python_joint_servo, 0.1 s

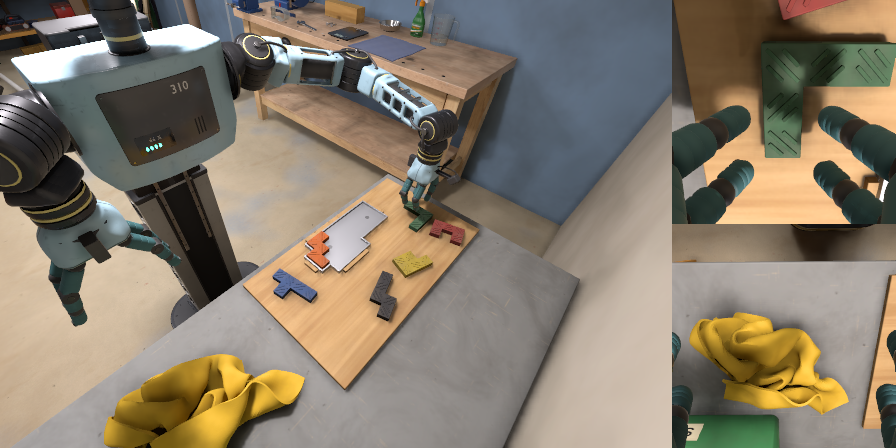R joints -14 134 30 129 -50 71 139, 351 -214 247, 0 0 -100, 0 100 0, 112, tips 19 -66 131, 19 66 131, -19 66 131, -19 -66 131. L joints 54 72 -59 88 -101 86 -77, 470 445 57, 0 0 -100, -1 -100 0, 37, tips 19 27 131, 19 -26 131, -19 -26 131, -19 26 131. Torso joints 721. Base. Camera 734 -195 634, -45 52 -73, 73 68 3
right.servo_j([-0.239, 2.337, 0.515, 2.257, -0.872, 1.245, 2.435])
right.gripper.move(0.112)
right.move_thumb(0.019, -0.066, 0.131)
right.move_index(0.019, 0.066, 0.131)
right.move_middle(-0.019, 0.066, 0.131)
right.move_ring(-0.019, -0.066, 0.131)
left.servo_j([0.940, 1.250, -1.033, 1.533, -1.759, 1.494, -1.338])
left.gripper.move(0.037)
left.move_thumb(0.019, 0.027, 0.131)
left.move_index(0.019, -0.026, 0.131)
left.move_middle(-0.019, -0.026, 0.131)
left.move_ring(-0.019, 0.026, 0.131)
torso.move(0.721)
base.move(0.000, 0.000, 0.000)

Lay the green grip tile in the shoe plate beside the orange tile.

left.servo_j([0.909, 1.233, -1.048, 1.507, -1.772, 1.447, -1.342])
left.gripper.move(0.034)
left.move_thumb(0.019, 0.023, 0.131)
left.move_index(0.019, -0.023, 0.131)
left.move_middle(-0.019, -0.023, 0.131)
left.move_ring(-0.019, 0.023, 0.131)
